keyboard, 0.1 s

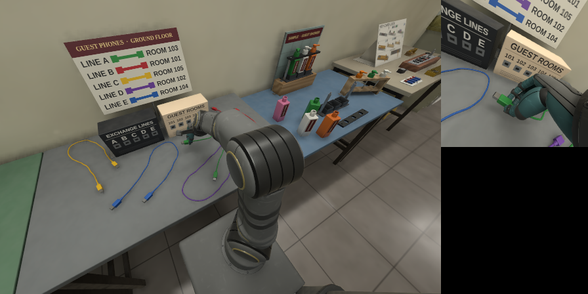R -134 508 482, -28 96 -7, -23 1 97, 9, tips 12 27 104, 18 50 105, 3 47 105. Base. Camera 580, 0 75 66, 100 0 0

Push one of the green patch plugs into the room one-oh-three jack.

> d1 r2 w4 e4 x9
